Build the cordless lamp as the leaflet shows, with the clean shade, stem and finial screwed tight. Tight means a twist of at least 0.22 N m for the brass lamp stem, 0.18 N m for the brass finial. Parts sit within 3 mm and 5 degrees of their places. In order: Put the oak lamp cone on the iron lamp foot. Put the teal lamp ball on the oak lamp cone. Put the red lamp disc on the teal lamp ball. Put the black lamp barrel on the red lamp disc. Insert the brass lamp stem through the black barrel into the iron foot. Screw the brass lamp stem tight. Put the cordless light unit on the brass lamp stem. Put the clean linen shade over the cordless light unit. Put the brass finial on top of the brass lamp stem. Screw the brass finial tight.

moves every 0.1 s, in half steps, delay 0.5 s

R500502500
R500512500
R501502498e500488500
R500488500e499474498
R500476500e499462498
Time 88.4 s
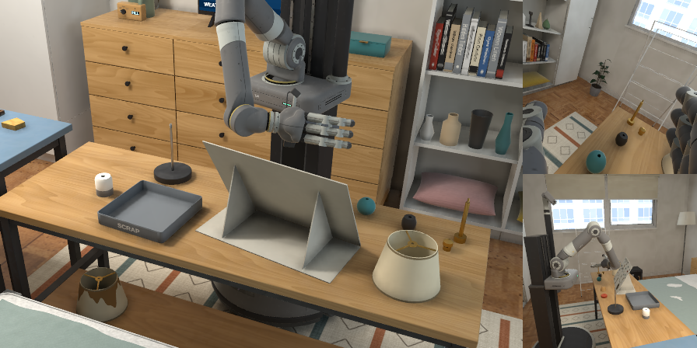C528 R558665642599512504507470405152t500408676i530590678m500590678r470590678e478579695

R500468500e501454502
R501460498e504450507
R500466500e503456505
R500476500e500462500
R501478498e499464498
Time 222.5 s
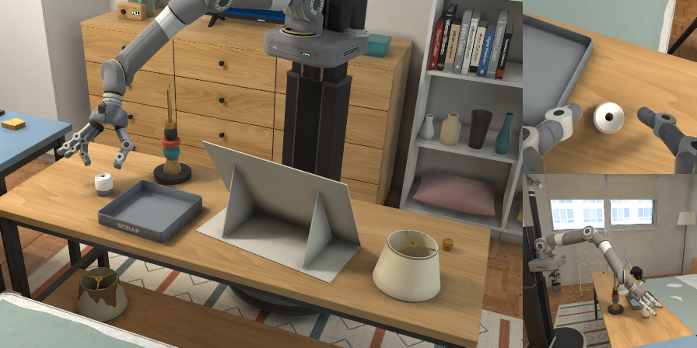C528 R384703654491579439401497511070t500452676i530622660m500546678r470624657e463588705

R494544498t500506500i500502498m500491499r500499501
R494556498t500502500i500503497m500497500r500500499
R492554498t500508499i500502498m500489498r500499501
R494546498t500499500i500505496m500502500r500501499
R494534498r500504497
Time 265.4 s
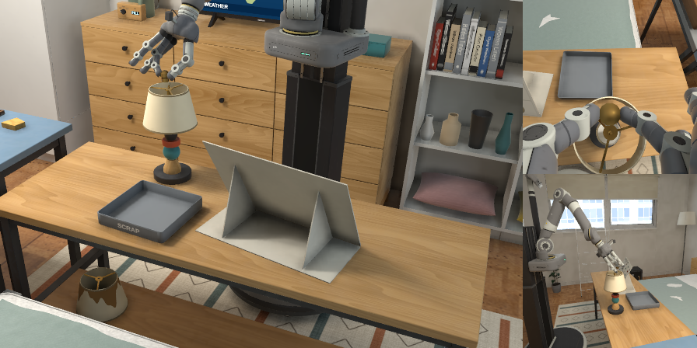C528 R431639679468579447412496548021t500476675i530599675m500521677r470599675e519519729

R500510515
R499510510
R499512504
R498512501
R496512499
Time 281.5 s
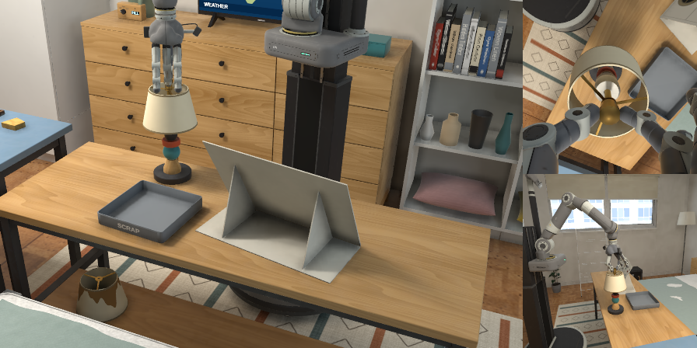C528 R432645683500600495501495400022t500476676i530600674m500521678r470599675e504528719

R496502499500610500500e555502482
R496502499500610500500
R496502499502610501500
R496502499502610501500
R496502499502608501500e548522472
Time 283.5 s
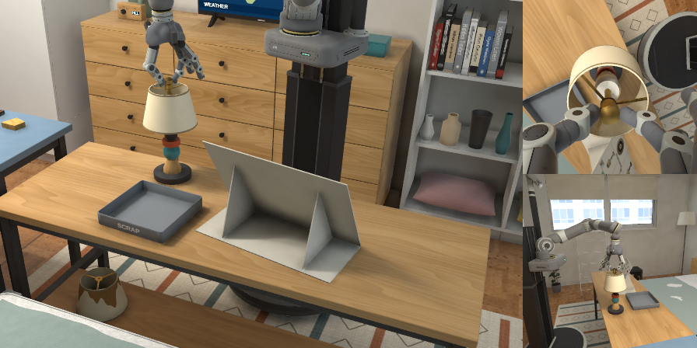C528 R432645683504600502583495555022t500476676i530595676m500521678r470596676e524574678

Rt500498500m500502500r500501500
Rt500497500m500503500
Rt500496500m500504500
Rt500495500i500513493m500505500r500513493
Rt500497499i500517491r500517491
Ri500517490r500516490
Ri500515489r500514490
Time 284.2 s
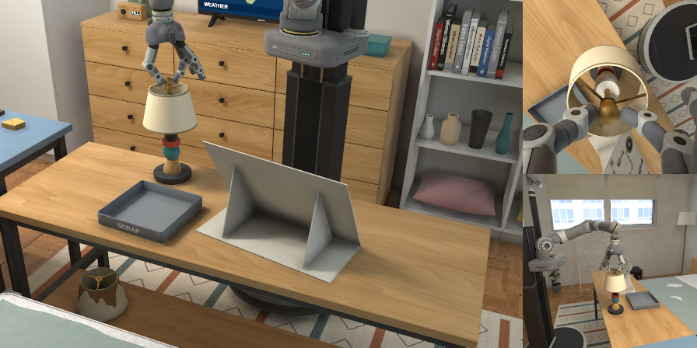C528 R432645683504600502586496551026t500473676i530595676m500523678r470596676e525575678

R495502496500494500500i500513490r500512491
R495502496500458500500r500509492
R497502497500416500500i500505496r500505496
R499500498500394500500
R497502497500390500500
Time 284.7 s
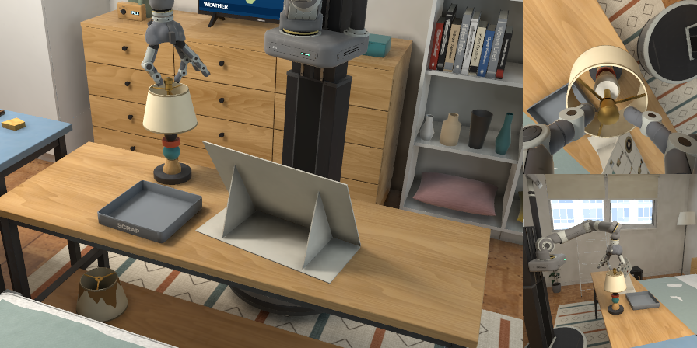C528 R432645683504600502586496551036t500469676i530613666m500528678r470613667e525575678

R497502497500392500500e526418541
R497502497501392502500
R499500498501390502500
R499500498500392500500r500500499
R497500497500392500500
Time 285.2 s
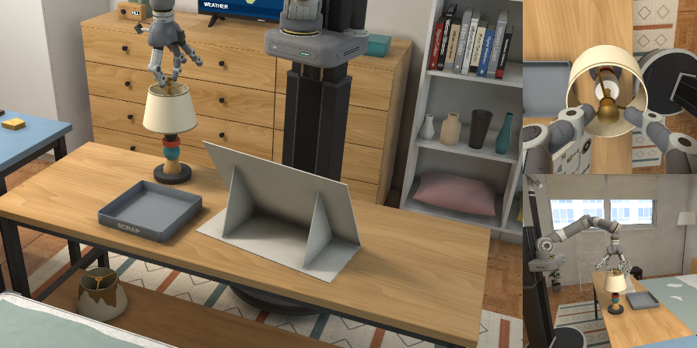C528 R432645683502600504537496593036t500469675i530624657m500528678r470625657e524565682

R495502496500392500500r500502498e508420565
R497500497500392500500
R497500497499392502500
R497500497499392502500
R496500499500392500500e495436576
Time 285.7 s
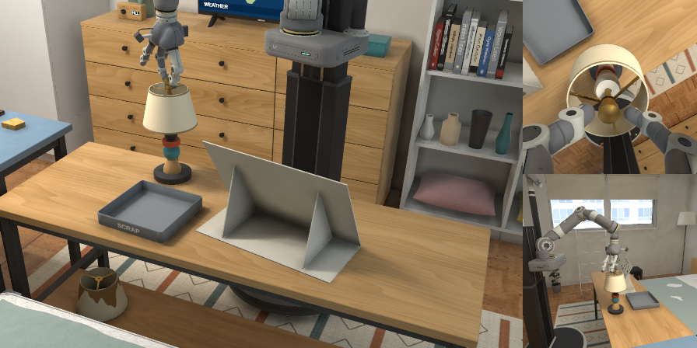C528 R432645683498600503438496578036t500469675i530624657m500528678r470623659e523549691

R495500496500392500500
R495500496500392500500
R497500497500394500500
R497500497499396502500
R497500497499396502500e495460561
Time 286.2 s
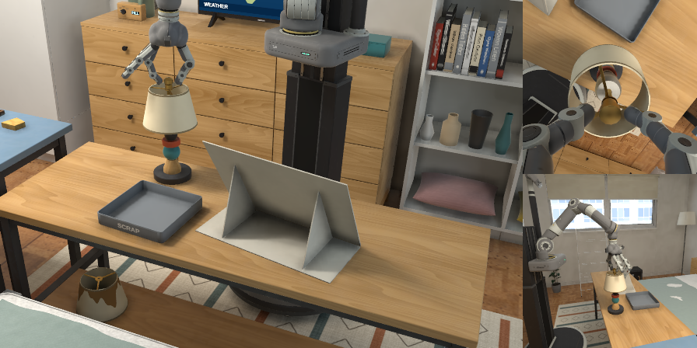C528 R432645683495600499401495484036t500469675i530624657m500528678r470623659e517535704

R494502498500398500500
R495502496500398500500
R494502498500398500500
R496502499502396501500
R497502497502396501500
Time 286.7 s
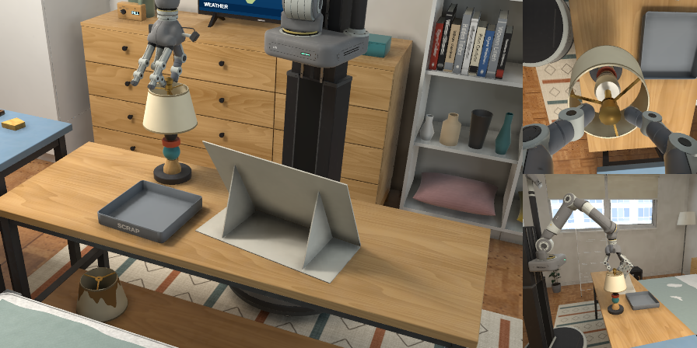C528 R432645683498600495463495407036t500469675i530624657m500528678r470623659e508529716

R497500497500398500500e504476545
R497502497501398498500
R497502497501418498500t500506500m500493500r500502498
R497502497500460500500t500511500m500489500
R497502497500490500500t500511500m500494500
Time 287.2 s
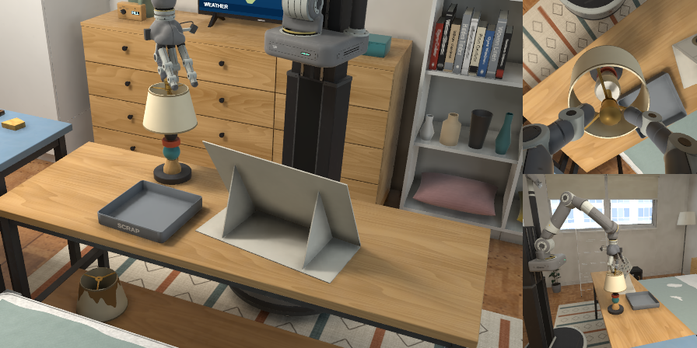C528 R432645683502600496559496419036t500469675i530624657m500528678r470623659e500527723

Rt500499500m500499499r500502498
Rt500501499i500498502m500493497r500501499
Rt500506497i500493506m500486495r500497502
Rt500510496m500483493r500494505
Ri500492506m500484494r500492506
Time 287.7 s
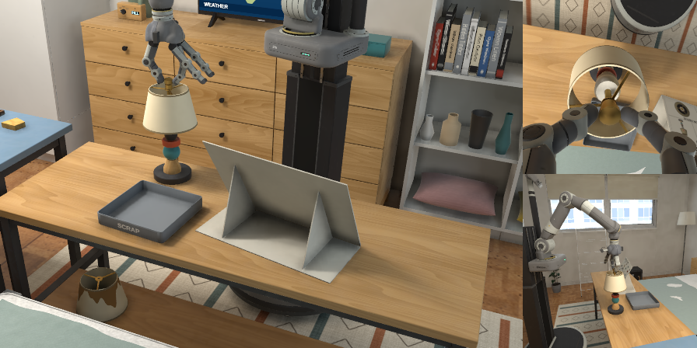C528 R432645683504600499597495474025t500475676i530624657m500522679r470622659e496527726

R497502497500520500500t500511496i500492506m500483494r500494504
R497502497500562500500t500510497i500492506r500496503
R497502497500594500500i500492505r500499500
R496502499500604500500i500492505e549472512
R496502499500604500500i500492505r500501499
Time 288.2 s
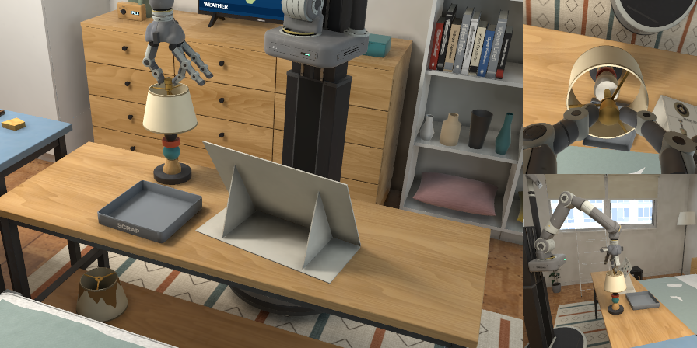C528 R432645683505600499596495474023t500475675i530618663m500521677r470615665e496527726

R496502499500604500500i500492505r500495503
R496502499500606500500i500494503r500493504
R496502499502606501500
R496502499502604501500e551482502
R496502499500604500500i500497501r500497502
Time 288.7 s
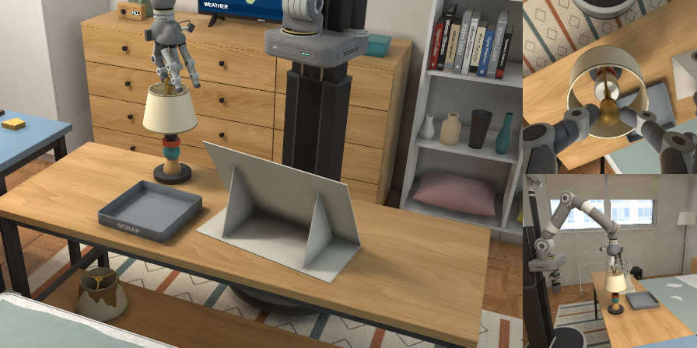C528 R432645683502600496555495417022t500475675i530606671m500521677r470607670e499527723

R496502499500604500500
R496502499500606500500i500497501e552492492
R496502499502608501500r500500499
R496502499502610501500
R496502499500610500500r500500499
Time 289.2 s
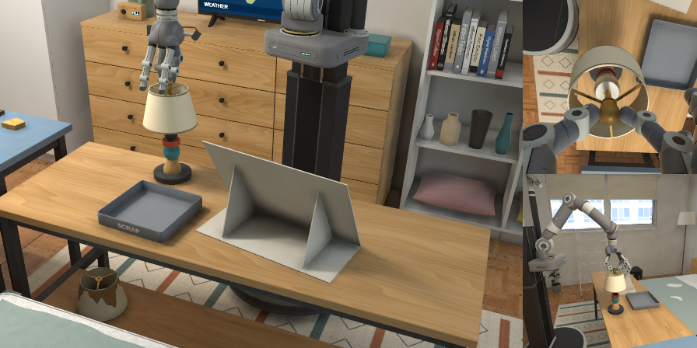C528 R432645683498600496459495409022t500475675i530598675m500521678r470601674e507528717

R496502499500610500500r500496502e552510478
R496502499502608501500
R498502499502608499500
R498502499500610500500
R496502499500610500500e542530470
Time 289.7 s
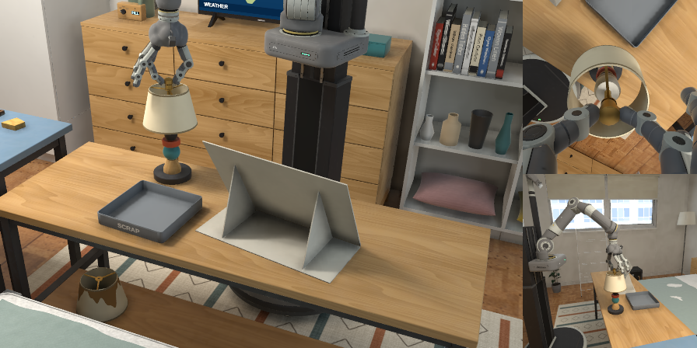C528 R432645683495600499401495490022t500475675i530595676m500521678r470599674e515534706

R498502499500610500500
R499502498500610500500
R498502499501610498500
R497502497501608498500
R497502497502608501500e525540478
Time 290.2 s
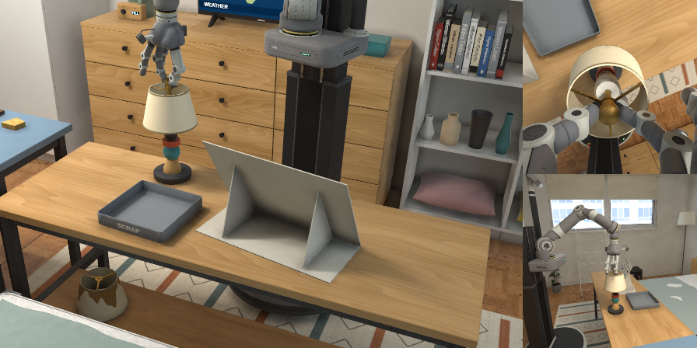C528 R432645683497600504443496582022t500475675i530595676m500521678r470595676e522546693

R499502498502610501500
R497502497500604500500
R497502497498566499500
R497502497500524500500
hold
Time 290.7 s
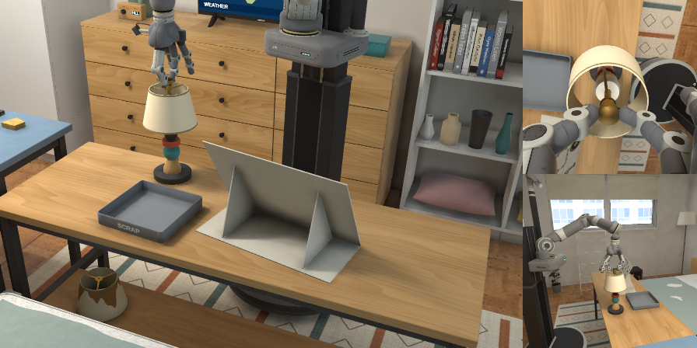C528 R432645683502600504543496590022t500475675i530595676m500520678r470595676e524563683

hold
Rt500509497m500487496
Rt500503499m500495499
Rt500499500m500501500
Rt500498500m500502500
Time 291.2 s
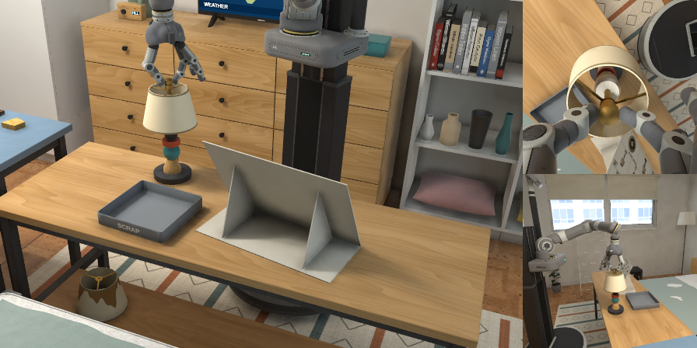C528 R432645683504600502588496548022t500475675i530595676m500521678r470595676e525575678

Rt500497500m500503500
Rt500496500m500503500
Rm500503500
Rt500498500i500514493m500504500r500514492
Ri500520489r500522487
Ri500522486r500523485
R496502499500494500500i500515489r500515489
R496502499500458500500i500510492r500509493
R497502497500414500500i500506495r500505496e524432526
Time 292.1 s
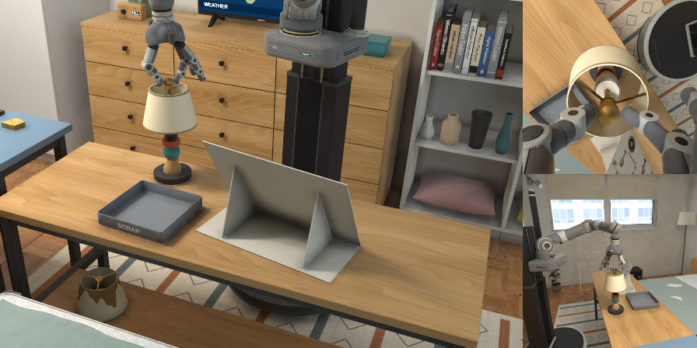C528 R432645683504600502587496548031t500470676i530595676m500525678r470595676e525575678

R497500497500394500500r500503498
R497502497500390500500i500502498
R497502497502390501500r500501499
R497500497502392501500
R499500498500392500500e521416550
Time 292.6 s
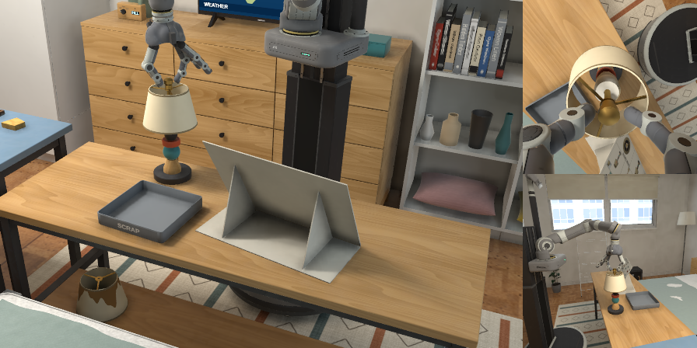C528 R432645683504600502580496560035t500470676i530621660m500528678r470622660e525572679

R499502498500390500500
R497502497499390502500
R497500497499392502500
R497500497500392500500
R497500497500392500500e500428573
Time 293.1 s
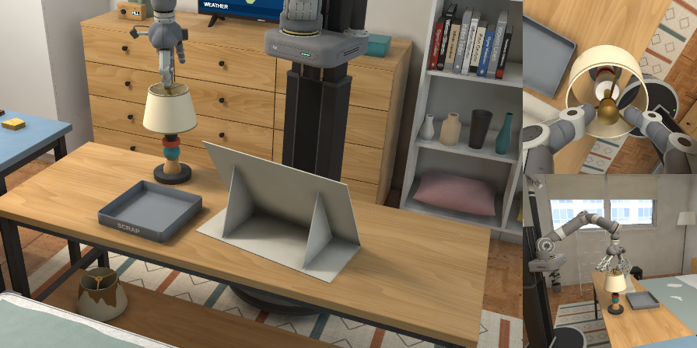C528 R432645683500600505488495599035t500470676i530624657m500528678r470624657e524556687

R495500496500390500500
R497500497500390500500
R497500497499392502500
R497500497499392502500
R497500497500394500500e493452567
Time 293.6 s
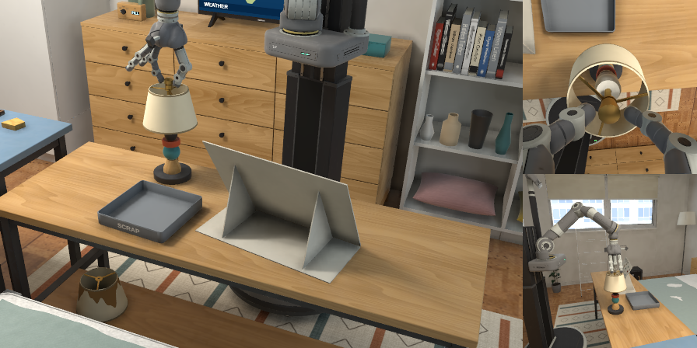C528 R432645683496600502408496538035t500470676i530624657m500528678r470625657e519540699

R494500498500396500500
R495502496500396500500
R494500498500396500500
R496500499500396500500
R497502497500396500500
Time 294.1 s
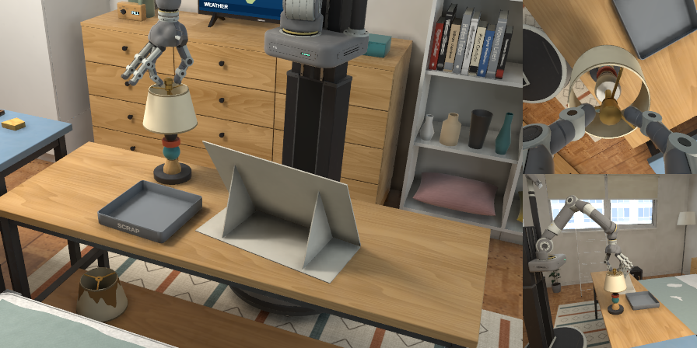C528 R432645683496600497422495438035t500470676i530624657m500528678r470625657e511531712

R497502497500398500500e501472546
R495502496500398500500
R497502497500396500500
R496502499500396500500
R496502499500416500500t500507500m500492500
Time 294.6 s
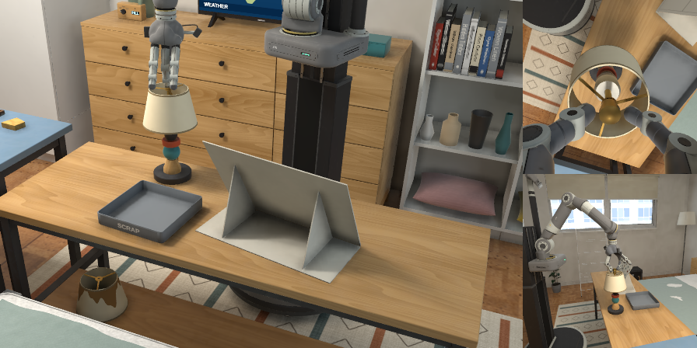C528 R432645683500600495512495401035t500470676i530624657m500528678r470625657e503527721

R497502497500458500500t500501500m500498499
R497502495t500505499i500497502m500492498r500498502
Rt500505500i500501500m500495500r500500499
Rt500504501m500497501
Rt500501500i500501500m500498500r500500499
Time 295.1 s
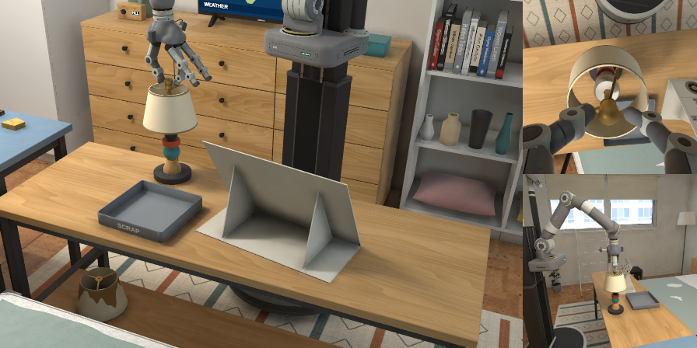C528 R432645683504600497590495457035t500470676i530624657m500528678r470625657e496527726

Rt500505498i500494505m500491496r500500499
Rt500509496i500493506m500484493r500497502
R497504497500520500500t500510496i500490508m500484494r500495504
R497502497500562500500t500511496i500494505m500483494r500495504
R497502497500594500500i500495503r500497502e546474513
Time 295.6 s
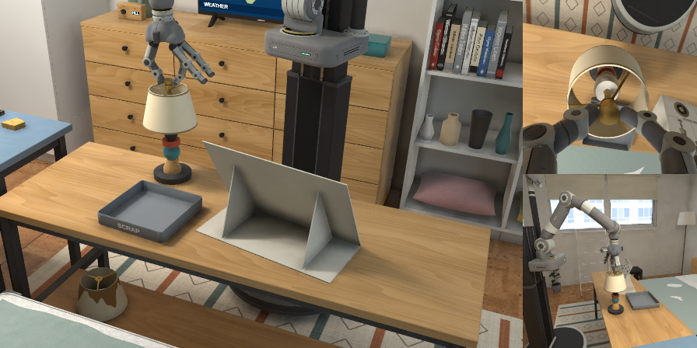C528 R432645683504600498597495475025t500474676i530625657m500522678r470622660e495527727

R497502497500604500500i500498502r500498502
R497502497501606498500i500497502r500498501
R496502499501604498500i500494504r500498501
R496502499502604501500
R496502499502604501500i500498501e553478505
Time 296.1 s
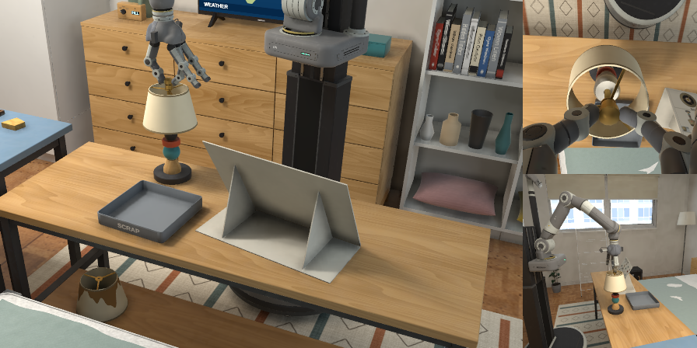C528 R432645683504600497589495454022t500475675i530611668m500521677r470611668e496527726

R496502499500604500500
R496502499500604500500i500499500
R496502499502604501500e553486496
R496502499502606501500i500496502r500505497
R496502499500608500500i500496502
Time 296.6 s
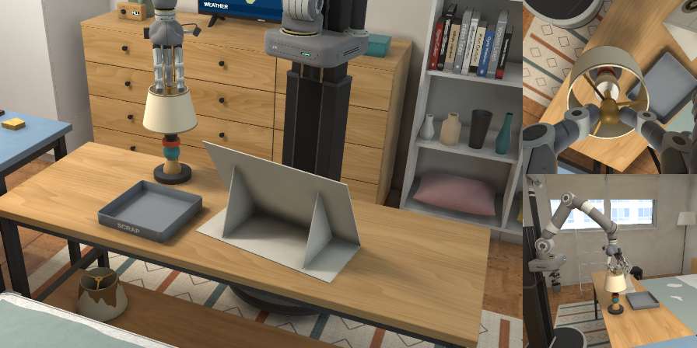C528 R432645683500600495508495400022t500476675i530605672m500521677r470604673e503527721

R496502499500610500500e554500484
R496502499502610501500i500496502
R496502499502610501500
R496502499500610500500
R496502499500610500500e548520472
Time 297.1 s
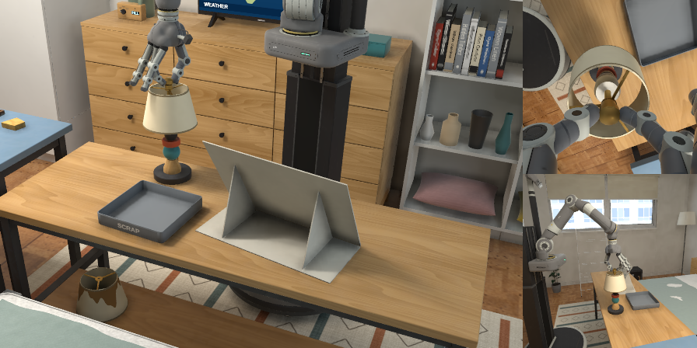C528 R432645683496600497420495440022t500476675i530603673m500521677r470603673e512531711

R498502499501610498500
R496502499500608500500
R496502499502608501500
R498502499502610499500e535536473
R497502497500610500500
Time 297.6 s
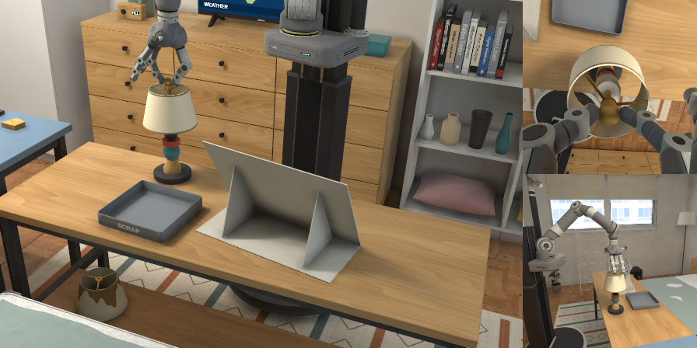C528 R432645683496600502409495541022t500475675i530598675m500521677r470608671e520541699

R497502497500610500500
R498502499500610500500
R497502497500608500500e523540479
R497502497500604500500
R497502497500566500500
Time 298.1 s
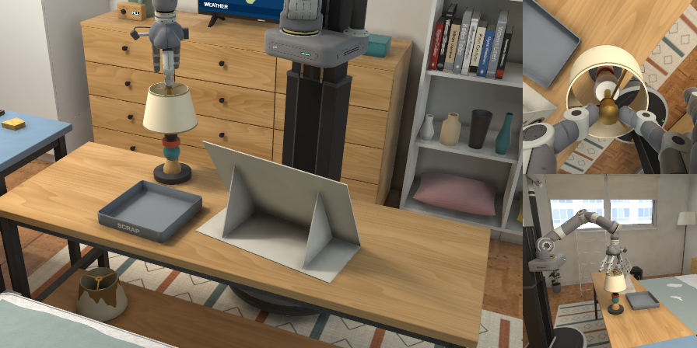C528 R432645683500600505491495600022t500475675i530598675m500520677r470608670e524556686

R497502497501524498500
hold
hold
Rt500509497i500499500m500487495
Rt500503499m500495498
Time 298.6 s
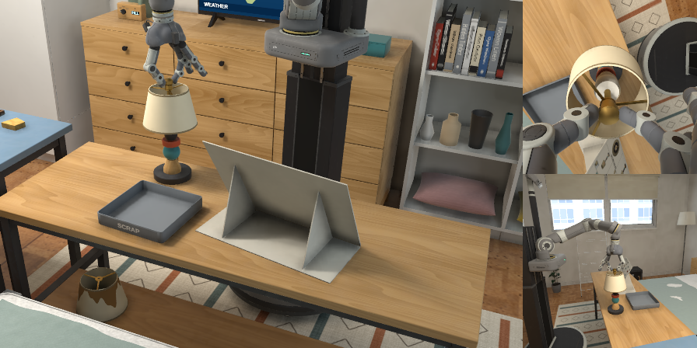C528 R432645683504600502582496557022t500475675i530597675m500520677r470608670e525573678

Rt500499500i500501500m500501500
Rt500498500i500501500m500502500
Rt500497500m500503500
Rt500496500m500503500
Rm500503500
Rt500498500i500511494m500504500r500507495
R496502499500494500500i500516491
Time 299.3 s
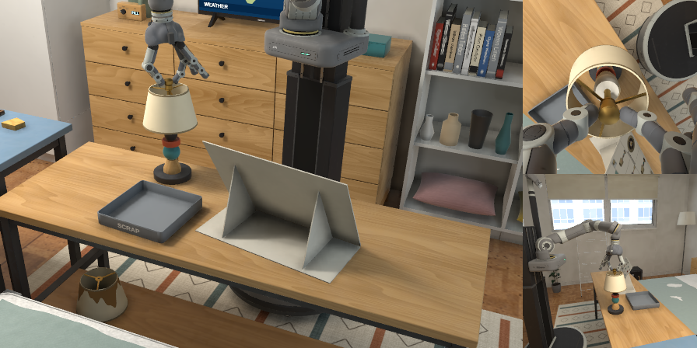C528 R432645683505600502587495548026t500473675i530598675m500522678r470608670e524575678

R496502499500456500500i500515490r500506495
R496502499499412502500i500511492r500506495
R497502497499392502500i500510492
R499502498500388500500i500510492
R497502497502386501500i500507494r500507495e523418542
R497500497502386501500
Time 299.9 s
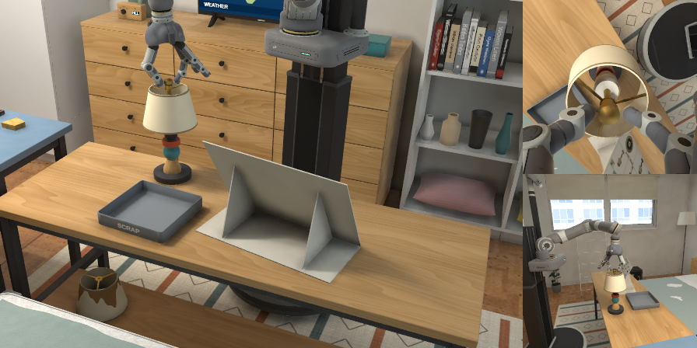C528 R432646683505600502584495554034t500470676i530610669m500528678r470613667e524574678

R499500496500388500500
R497500497500388500500r500507494
R496502499499388502500
R497502497499388502500e510420567
R497500497500388500500
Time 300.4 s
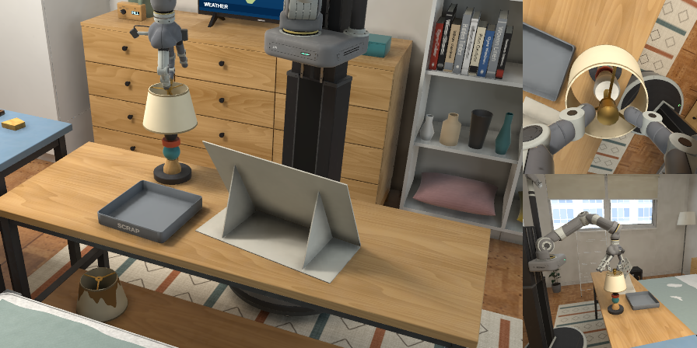C528 R432646683500600505495495600035t500470676i530624658m500528678r470616664e524558685

R497500497500390500500
R497500497500388500500
R497500497500388500500
R495500496500390500500e494442573
R495500496499392502500
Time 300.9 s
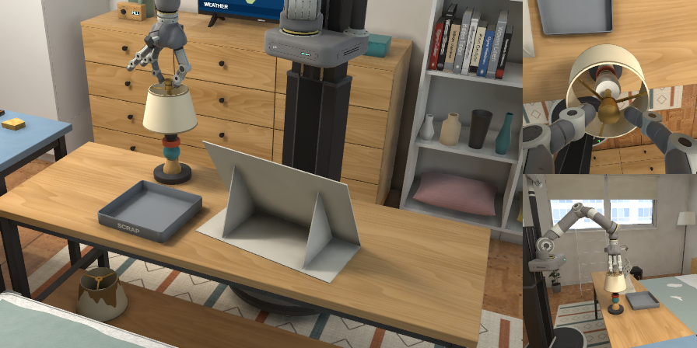C528 R432646683496600502409496542035t500470676i530624657m500528678r470624658e521542697

R497500497500394500500
R496500499500394500500
R494500498500394500500
R497502497500396500500e497466555
R497502497500400500500
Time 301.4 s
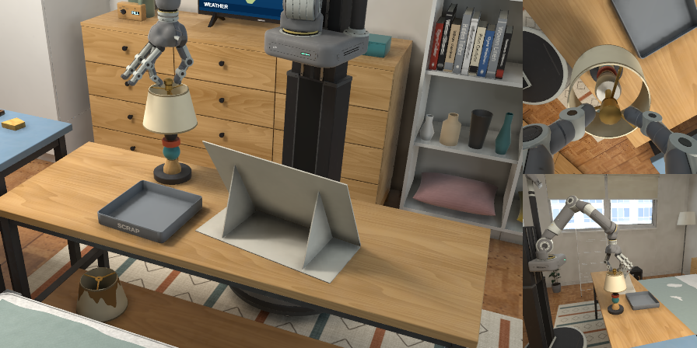C528 R432646683496600497420496440035t500470676i530624657m500528678r470624657e512532710

R497502497500400500500
R494502498500398500500
R494502498500398500500
R497502497500408500500t500504500m500496500
R497502497500446500500t500508500m500492500
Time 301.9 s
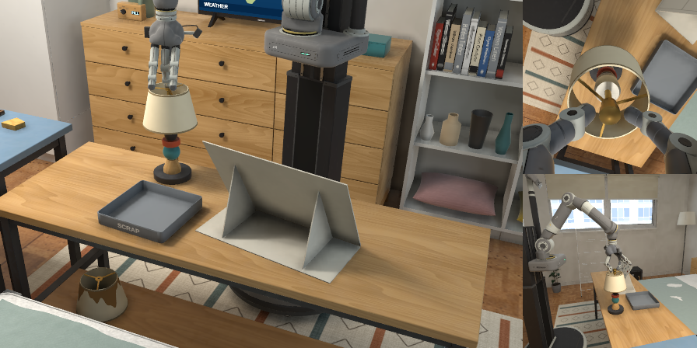C528 R432646683500600495510495401035t500470676i530624657m500528678r470624657e504528720

R497502497t500507498i500497502m500489497r500499501
Rt500502500i500501500m500498500r500500499
Rt500506498i500500501m500491497r500499500
Rt500517494i500496504m500475490r500497502
Rt500526489i500493506m500461481r500496503
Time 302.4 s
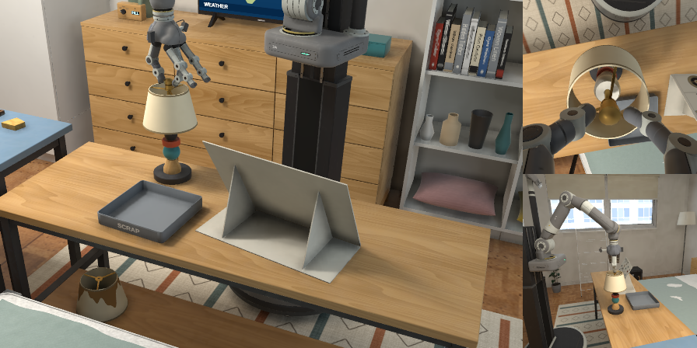C528 R432646683504600497584495447031t500471676i530624657m500526678r470624657e497527725

Rt500527488i500490508m500460479r500495504
R497500497500510500500t500528488i500492506m500460479r500496503
R497500497500550500500i500495504r500497502e539476517
R497500497500588500500i500498501r500498501
R497500497500602500500t500527488m500459478r500499500
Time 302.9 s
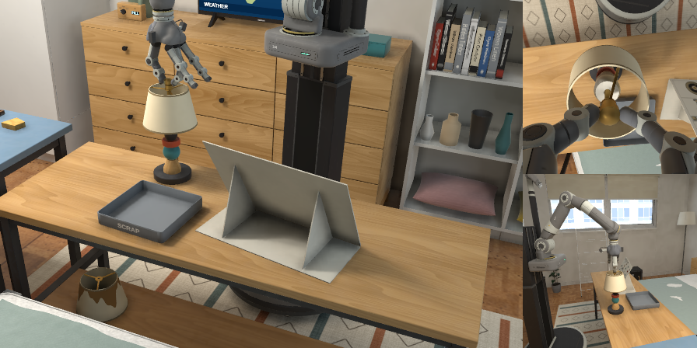C528 R432646683504600497586495449022t500476675i530621660m500521677r470617664e496527726

R497500497500604500500i500499500r500501499
R497500497500604500500i500495503
R497500497500606500500i500493504e551480504
R497500497501606498500
R497500497502604501500
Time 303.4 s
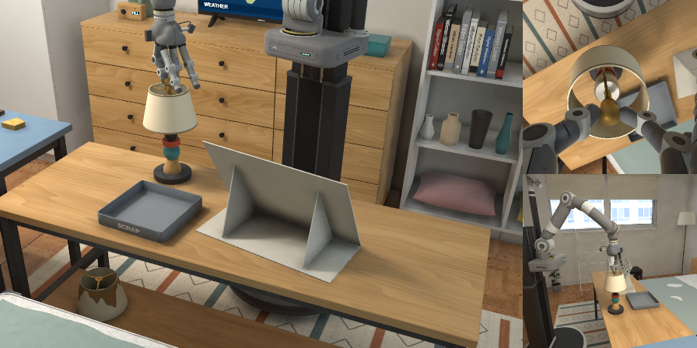C528 R432646683502600495554495416021t500477675i530608670m500521677r470606672e499527723

R496500499502606501500i500497502r500505497
R496500499500608500500e552490492
R496500499500610500500
R496500499502610501500i500500499
R496500499502610501500
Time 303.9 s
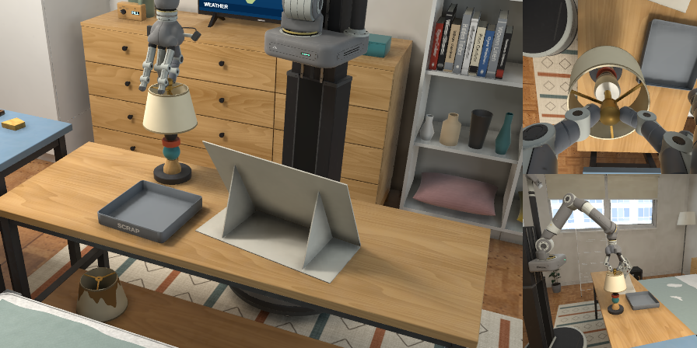C528 R432646683498600495457495410021t500477675i530602673m500521677r470603673e507529717

R496500499500610500500i500500499e552510478
R496500501500608500500i500496502
R496500499502608501500
R496500499502610501500
R496500499500610500500
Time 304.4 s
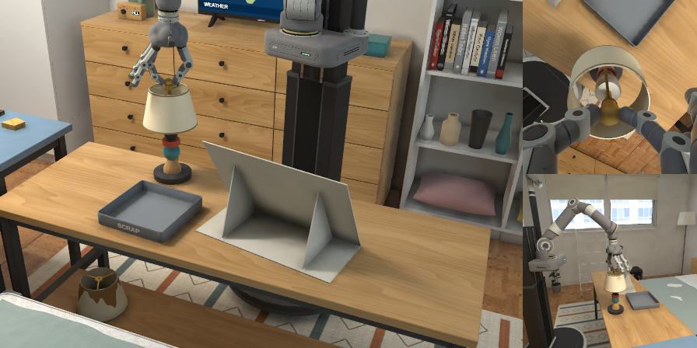C528 R432646683495600500400495493021t500477675i530599675m500521677r470608671e515534706

R498500499500604500500e536528475
R498500501500596500500
R496500499500586500500
R496500499500576500500
R498500499500566500500
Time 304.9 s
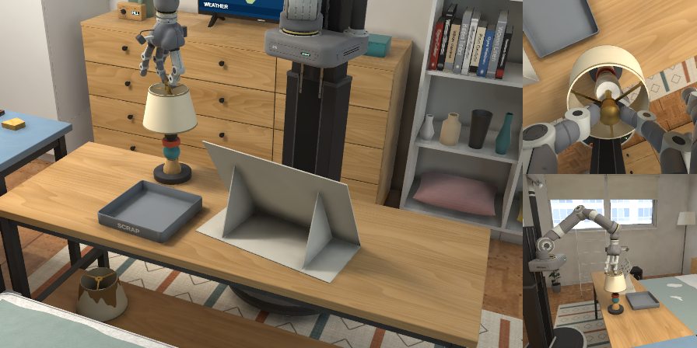C528 R432646683497600504445495583021t500477675i530596676m500521677r470608670e522547693

R498500499501560498500
R498500499501550498500
R499500498500540500500
R499500498502526501500e527496499
R499500498500512500500
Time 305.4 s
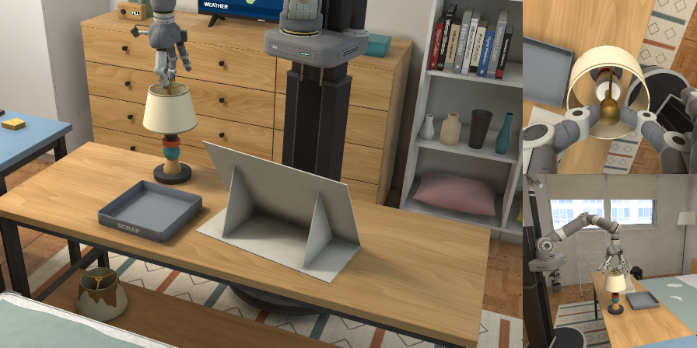C528 R432646683501600504525496597021t500477675i530595676m500521677r470608670e524560684

hold
hold
Rt500518493i500499500m500472488
Rt500504499i500499500m500493498
Rt500499500i500501500m500501500
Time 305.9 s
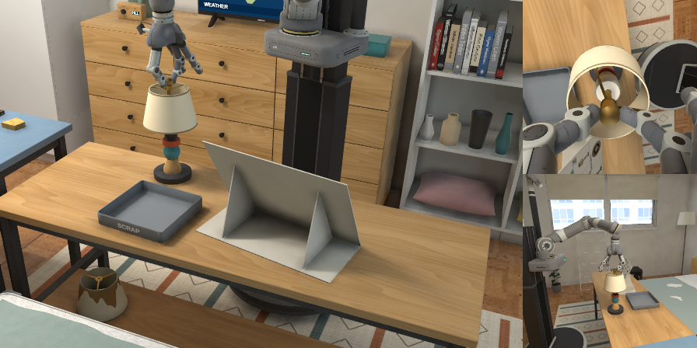C528 R432646683503600504558495581021t500477675i530595676m500521677r470608670e525567681

Rt500498500i500501500m500502500
R497502497t500497500m500503500
Rt500496500i500503498m500504500r500502499
Rt500495500i500516491m500505500r500508494
Rt500497500i500517490r500507495
Rt500498500i500516490r500512490
